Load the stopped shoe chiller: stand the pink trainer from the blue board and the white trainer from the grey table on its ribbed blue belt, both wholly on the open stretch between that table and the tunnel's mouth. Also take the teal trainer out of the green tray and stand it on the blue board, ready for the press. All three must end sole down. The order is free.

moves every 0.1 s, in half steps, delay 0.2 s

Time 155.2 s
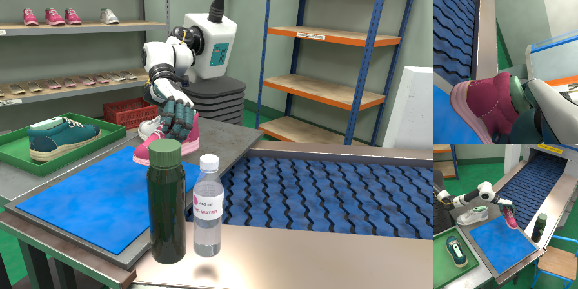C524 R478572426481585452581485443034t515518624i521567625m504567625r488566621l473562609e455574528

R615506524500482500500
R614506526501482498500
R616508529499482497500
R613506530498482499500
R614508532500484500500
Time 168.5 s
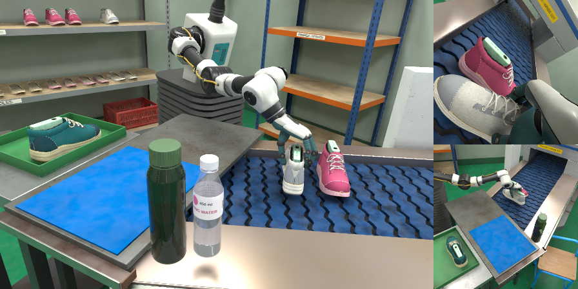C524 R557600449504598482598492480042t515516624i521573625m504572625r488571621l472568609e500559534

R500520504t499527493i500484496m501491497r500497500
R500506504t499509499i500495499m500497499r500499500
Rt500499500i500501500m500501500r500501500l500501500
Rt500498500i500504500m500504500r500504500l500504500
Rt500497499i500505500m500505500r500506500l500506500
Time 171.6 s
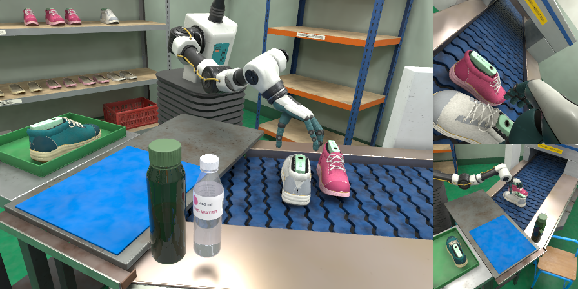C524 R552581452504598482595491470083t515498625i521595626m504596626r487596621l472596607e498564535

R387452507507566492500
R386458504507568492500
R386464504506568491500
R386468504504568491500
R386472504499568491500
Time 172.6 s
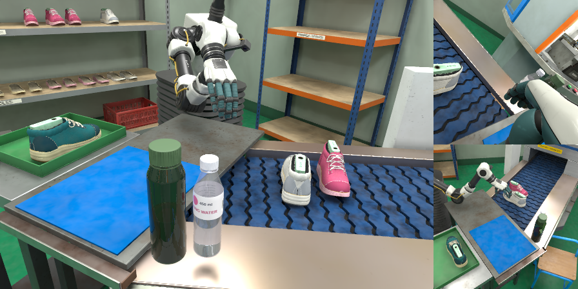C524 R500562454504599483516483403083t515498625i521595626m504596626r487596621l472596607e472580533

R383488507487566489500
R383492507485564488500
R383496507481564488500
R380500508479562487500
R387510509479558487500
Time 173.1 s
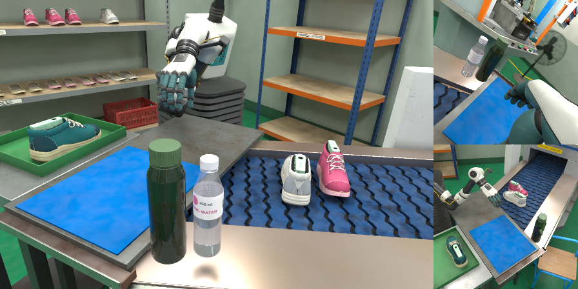C524 R469560455501595470457473414083t515498625i521595626m504596626r487596621l472596607e452583534

R396520508479552487500
R422536508483540489500
R448540505488526493500
R475530503
R490512503498504499500
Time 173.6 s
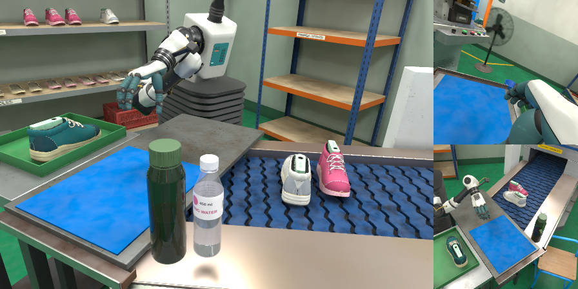C524 R447567456496590456426468441083t515498625i521595626m504596626r487596621l472596607e426582541

hold
hold
hold
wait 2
R503496499
hold
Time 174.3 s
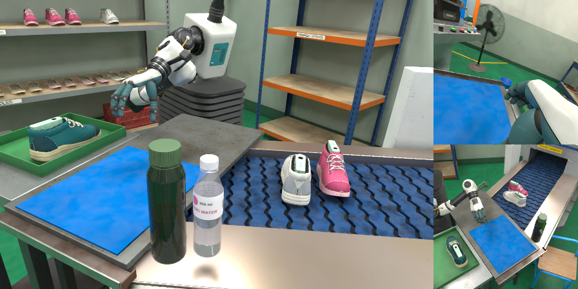C524 R445569456495589455425467443083t515498625i521595626m504596626r487596621l472596607e424581542

hold
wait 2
R499498502
hold
R501498503e505498509
R501498503e507492514
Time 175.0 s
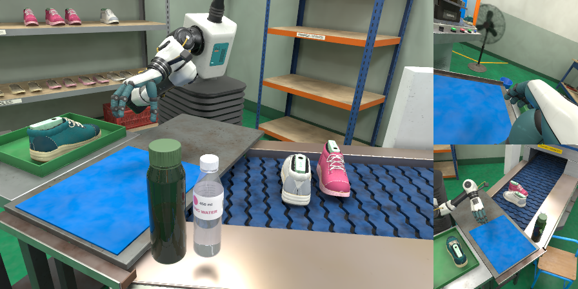C524 R446569455495589455425467443083t515498625i521595626m504596626r487596621l472596607e425582542

Re508488518
Re509488521
Re508486523
Re510482523
Re511480526
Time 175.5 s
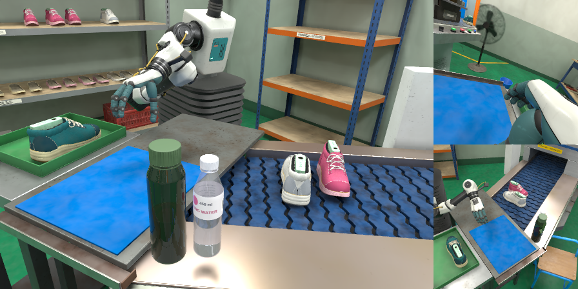C524 R446569455495589455425467443083t515498625i521595626m504596626r487596621l472596607e426579545

Re513476527
Re512474529
Re511472526
Re511472526
Re512470524
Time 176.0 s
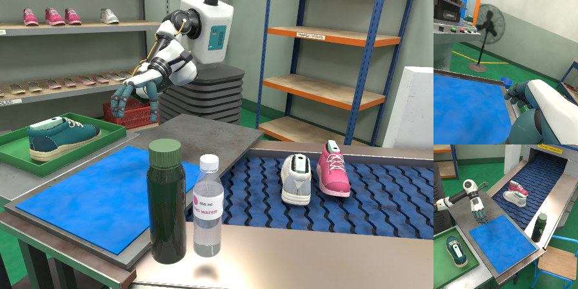C524 R446569455495589455425467443083t515498625i521595626m504596626r487596621l472596607e429573552

Re510468523
R500496504e510468523
Re511466522
Re512466520
Re509470516
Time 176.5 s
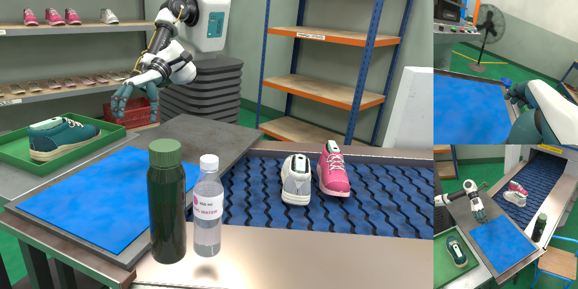C524 R446569455495589455425468443083t515498625i521595626m504596626r487596621l472596607e432565557

Re507476514
R501496503e505480509
Re504482506
R499492502
hold
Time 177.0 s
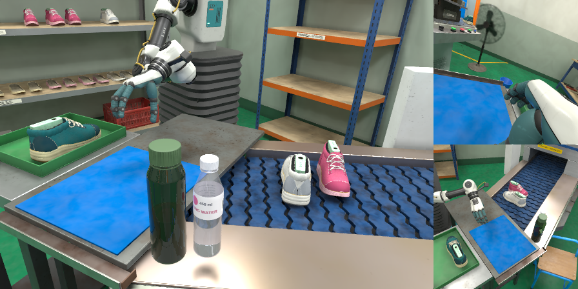C524 R446569455495589455425468443083t515498625i521595626m504596626r487596621l472596607e434559561

hold
R501494503
hold
hold
R481494510499512497500
R458494518499524493500
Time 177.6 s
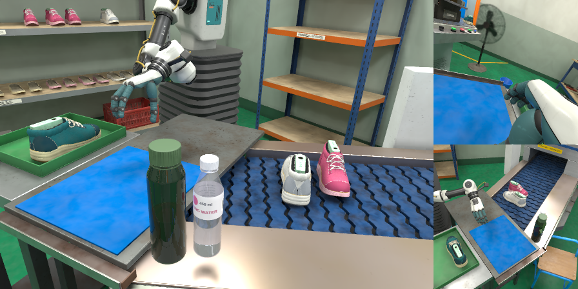C524 R446569455495589455425467443083t515498625i521595626m504596626r487596621l472596607e434559561

R436494526496538488500
R423494532495546485500
R411494535496552483500
R403494539496556483500
R398494541497560481500
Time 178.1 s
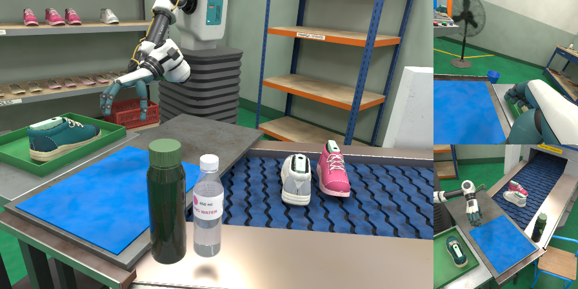C524 R433569460491589455410473465083t515498625i521595626m504596626r487596621l472596607e425556561

R395494542497562481500
R396494540497562481500
R398494541498560482500
R403494539498558484500
R411492535498552484500
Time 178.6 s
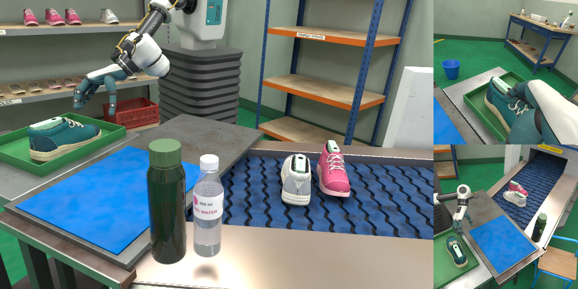C524 R405569470483589459402490519083t515498625i521595626m504596626r487596621l472596607e410545559

R428494529497544486500
R444494523497534490500
R468496515499520493500
R486494509
hold
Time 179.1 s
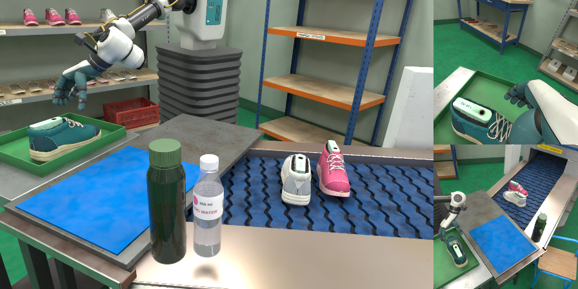C524 R389569476478590463413500550083t515498625i521595626m504596626r487596621l472596607e399531559

hold
hold
R500522496t500509500i500496500m500496500r500495500l500496502
R496548488501500503500
R496572483t500504500i500496500m500496500r500495500l500496502
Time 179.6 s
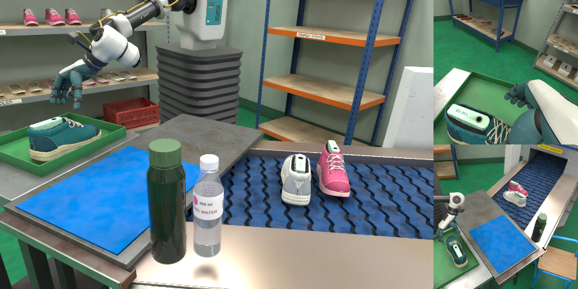C524 R388568476479591463414501551082t515498625i521595626m504596626r487596621l472596607e399531559

R492572482t500503500i500496500m500495500r500495500l501497501
R493568486i500496500m500495500l501497501
R492558488i500496500
R495542491t501507500i500497500
R495528496t500501500m500499500
